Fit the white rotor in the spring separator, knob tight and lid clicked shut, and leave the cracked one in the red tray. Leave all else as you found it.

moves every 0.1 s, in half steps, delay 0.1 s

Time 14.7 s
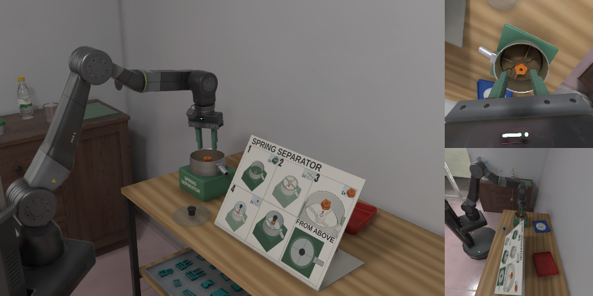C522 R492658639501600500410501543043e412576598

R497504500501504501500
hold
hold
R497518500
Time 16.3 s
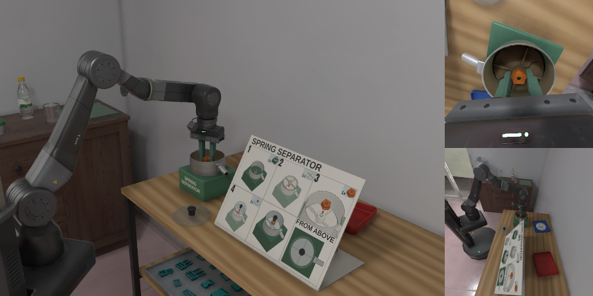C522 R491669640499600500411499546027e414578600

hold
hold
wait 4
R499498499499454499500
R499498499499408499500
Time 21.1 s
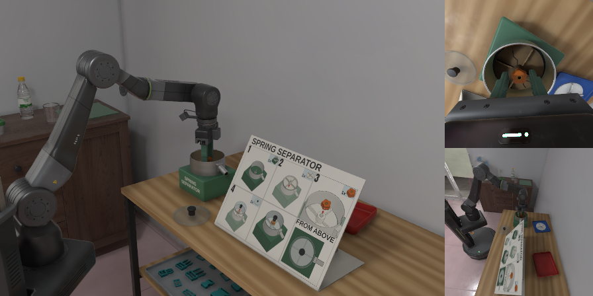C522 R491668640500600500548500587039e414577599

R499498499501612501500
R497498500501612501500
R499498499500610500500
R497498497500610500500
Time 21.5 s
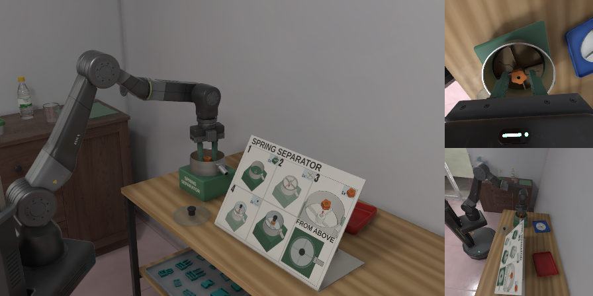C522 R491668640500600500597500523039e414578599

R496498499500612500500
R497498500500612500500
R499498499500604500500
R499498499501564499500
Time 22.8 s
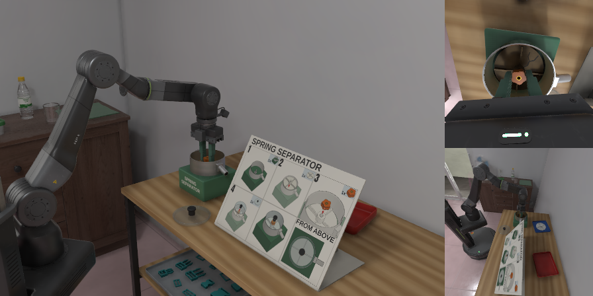C522 R491668640500600501578500437027e414577599

R497498497499454499500
R497498497499412499500
R497498497499392499500
R499498496499388499500
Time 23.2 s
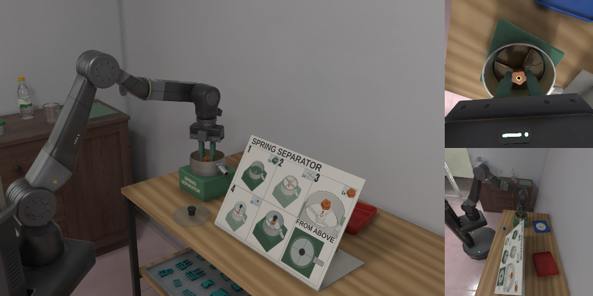C522 R491668640500600501599500486027e414577599

R499498496499388499500
R499498496499386499500
R499498496499386499500
R500498497500388497500
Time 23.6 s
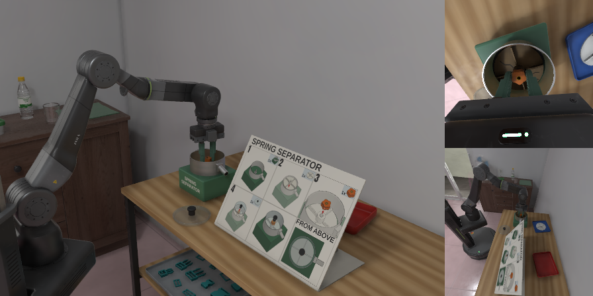C522 R491668640499600501577500564027e414578599

R500498497500388497500
R500498497500388497500
R499498499500386497500
R499498499500386497500
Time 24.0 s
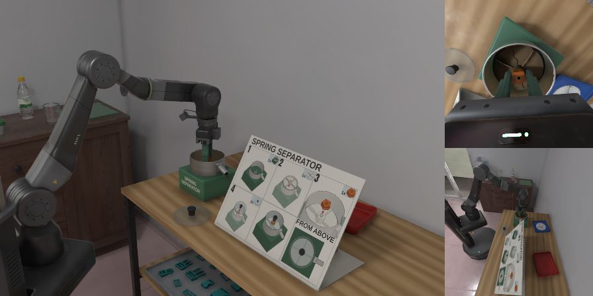C522 R491668640499600500504500600027e414578599

R499498499500388497500
R500498497501388499500
R500498497501388499500
R499498499501388499500
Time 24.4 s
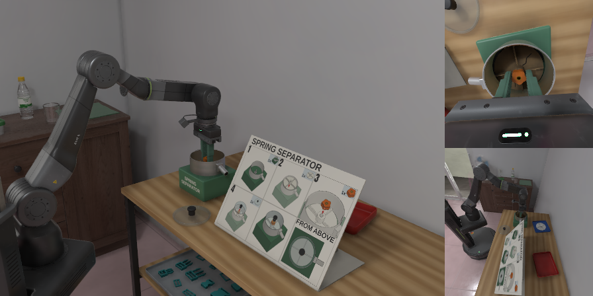C522 R491668640499600500429499570027e414578599

R499498499501388499500
R499498499501388499500
R499498499500388500500
R499498499499388499500
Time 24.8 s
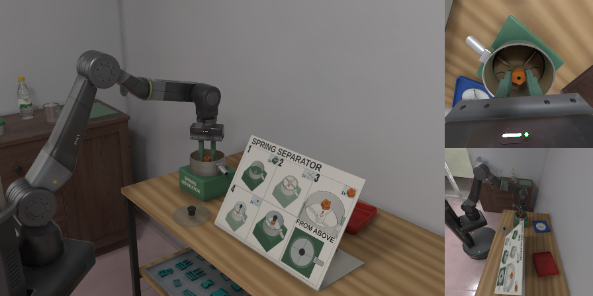C522 R491668640499600500400499495027e414578599

R499498499500388497500
R499496499501388499500
R499496499501388499500
R497496497500388497500
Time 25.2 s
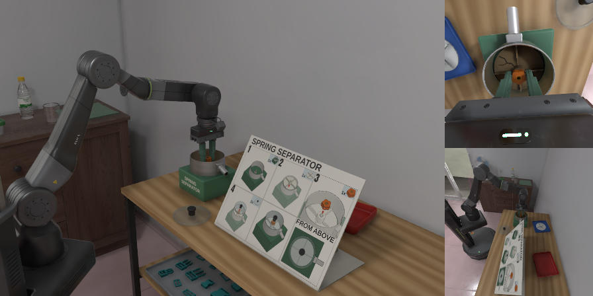C522 R491668640499600500437500423027e414578599

R497494497500388497500
R497494497501388499500
R497494497501388499500
R497494497501396499500
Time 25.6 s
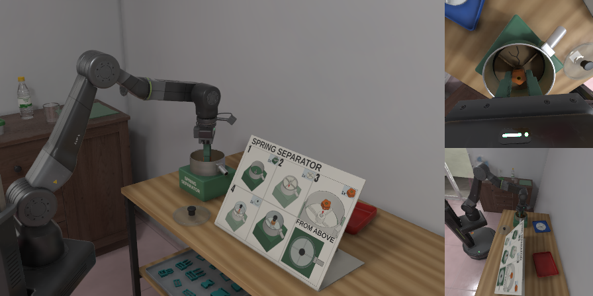C522 R491668640500600500515500401027e414577599

R497494497501434499500
R497494497500476500500
hold
hold
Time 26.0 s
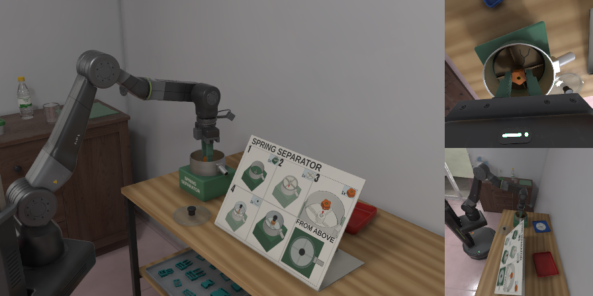C522 R491668640500600500543500410027e414577599

R497494497500500500512
hold
hold
hold
R499498499500508500500
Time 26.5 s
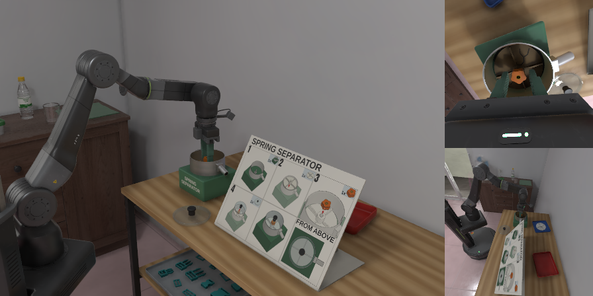C522 R491667639500600500543500410039e414577599

R500500500500546500500
R499500499500588500500
R497500497500608500500
R497500500500612500500
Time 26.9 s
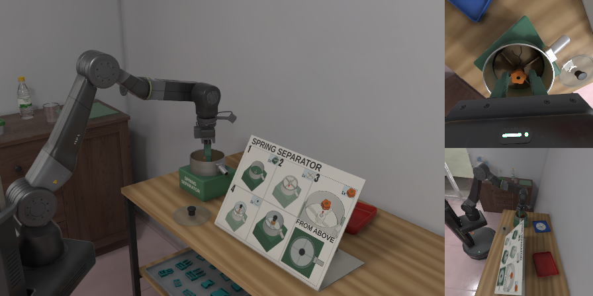C522 R491668639500600500490500400039e414577599

R497498500501612499500
R497498500501612499500
R497498497500612500500
R499500499501612501500
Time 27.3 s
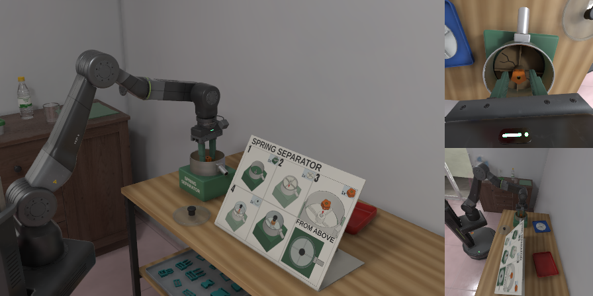C522 R491668640500600500420500440039e414577599

R499500499501612501500
R497498497500612500500
R497498497500612500500
R497498500500612500500
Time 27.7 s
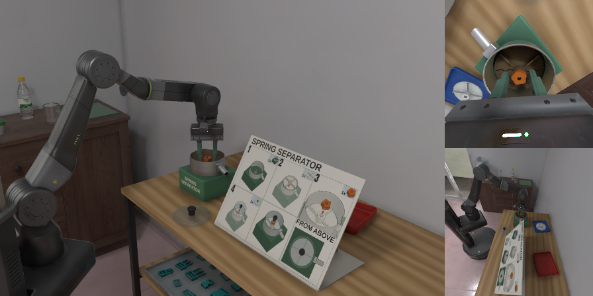C522 R491668639500600500402500519039e414577599

R497498500501612501500
R499498499501612501500
R499498499500612500500
R499498499500612500500
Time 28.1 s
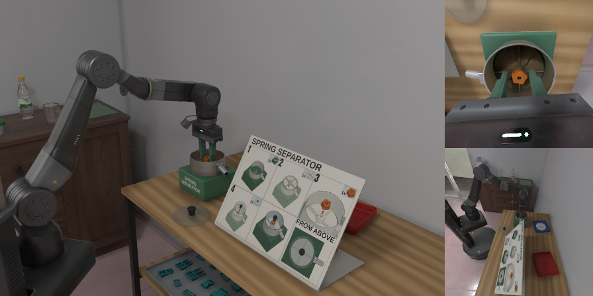C522 R491668639500600500448500586039e414578599

R497498500500612500500
R497498497500612500500
R499498499500612500500
R499498499503612500500
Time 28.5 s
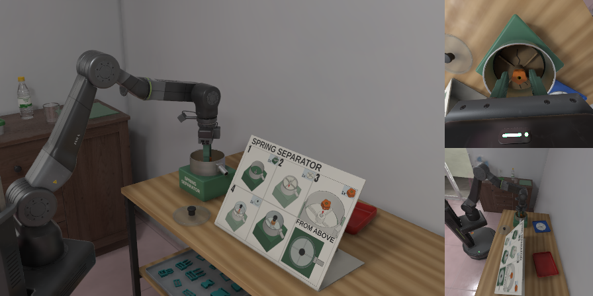C522 R491668640500600500529500596039e414578599

R499498499503612500500
R497498497500610500500
R497498500500610500500
R497498500500612500500
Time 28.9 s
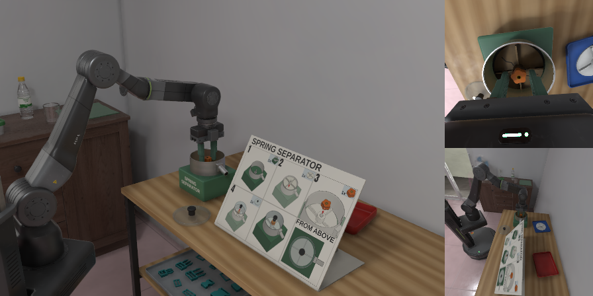C522 R491668640500600500590500544039e414577599

R497498497500612500500
R497498497500612500500
R499498499501612499500
R499498499501604499500
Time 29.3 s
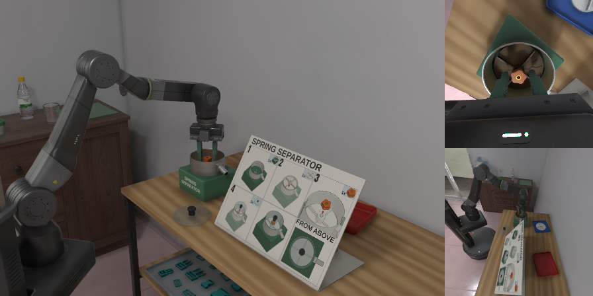C522 R491668639500600500593500463039e414577599

R497498500500566500500
R497498500500524500500
hold
R497498497500500500461
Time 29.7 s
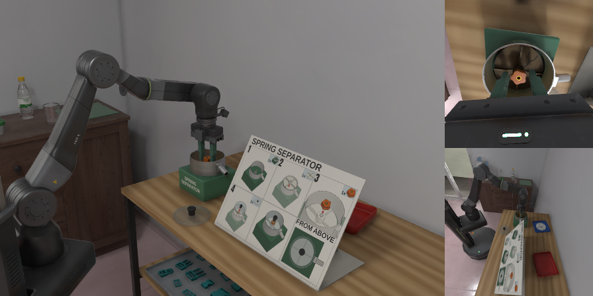C522 R491668640500600500578500437039e414577599

hold
hold
R499498499
hold
hold
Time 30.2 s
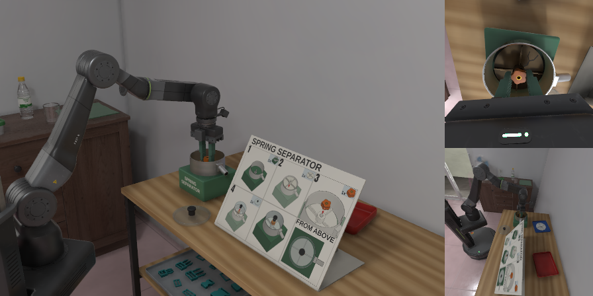C522 R491668640500600500578500437028e414577599

R499498499500492500500
R499498499500454500500
R499498499500412500500
R499498499500392500500
R499498499500388500500
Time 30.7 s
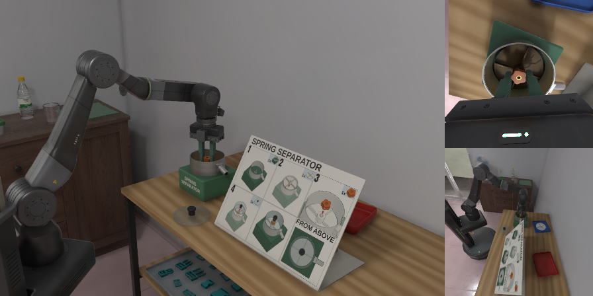C522 R491668640500600500597500476028e414577599

R499498499500388500500
R499498499500388500500
R499498499500388500500
R499498499501388499500
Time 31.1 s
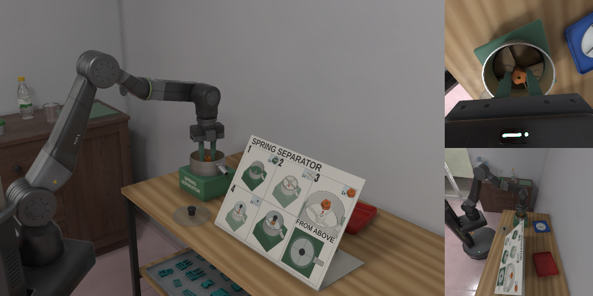C522 R491668640500600500583500556028e414578599

R499498499500388497500
R497498497499388499500
R497498497500388500500
R497498497500388500500
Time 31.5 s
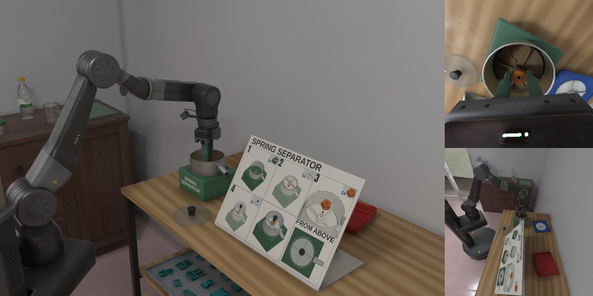C522 R491668640500600500515500599028e414578599

R497498497499388499500
R497498497499388499500
R497498497500388500500
R497498497500388500500
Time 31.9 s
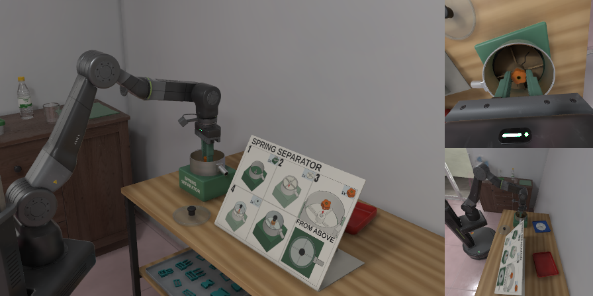C522 R491668640499600500437499577028e414578599

R497498497500388497500
R497498497500388497500
R499498496499388499500
R499498496499388499500
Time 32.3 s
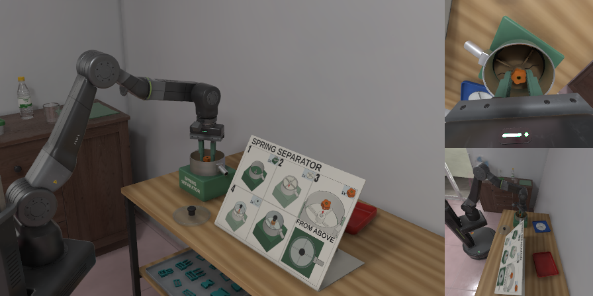C522 R491668640500600500400500505027e414578599

R499498496499388499500
R499496496499388499500
R499496496500388497500
R499496496500388497500
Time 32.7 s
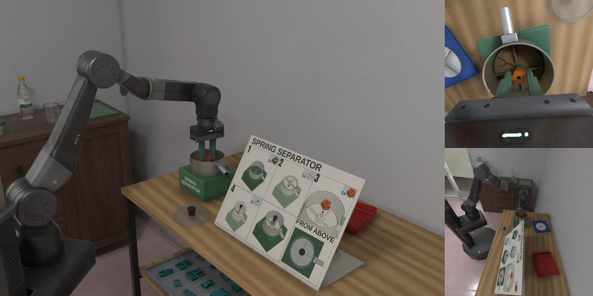C522 R491668640499600500429500430027e414578599

R500494497500388497500
R500494497500388497500
R500494497500388497500
R500494497500396497500
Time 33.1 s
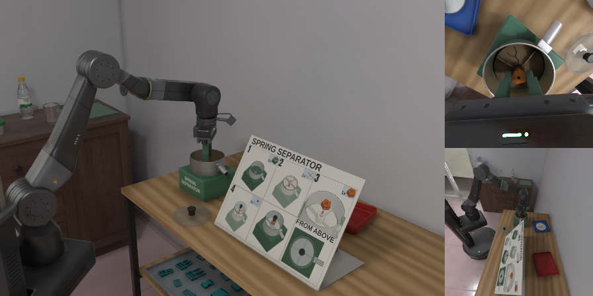C522 R491668640499600500504500400027e414577599

R500494497501434499500
R500494497501476499500
hold
hold
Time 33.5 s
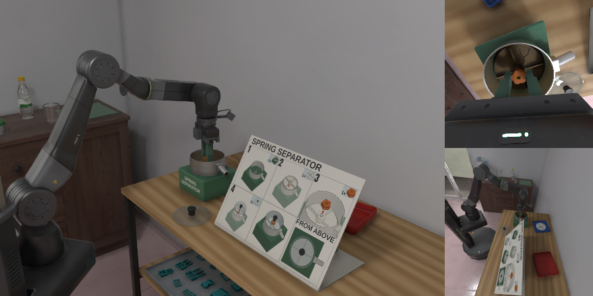C522 R491668640500600500543500410027e414577599

R500494497501500499511
hold
hold
hold
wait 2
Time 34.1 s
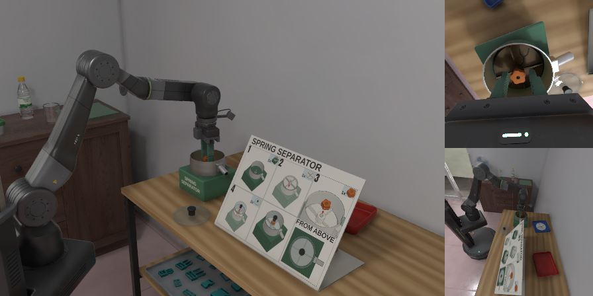C522 R492667639500600500543500410038e414577599

R497498500500526500500
R497498500500570500500
R497500500500600500500
R497500500500610500500
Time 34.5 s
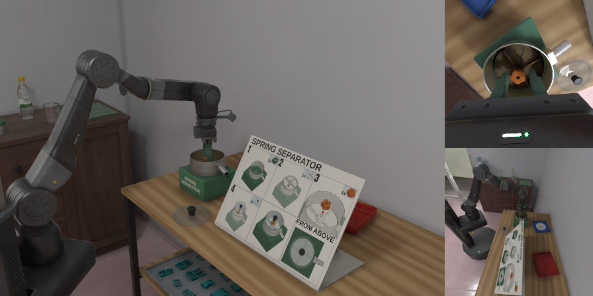C522 R491667639500600500501500400038e414577599

R499500499500612500500
R499498499500612500500
R497498497500612500500
R496500499500612500500
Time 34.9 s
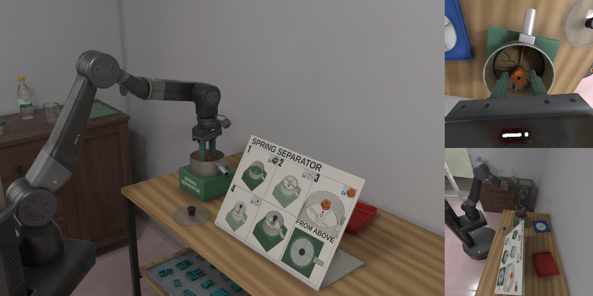C522 R491667639500600500426500432038e414577599

R497500500500612500500
R499498499501612501500
R499498499501612501500
R499498499500612500500
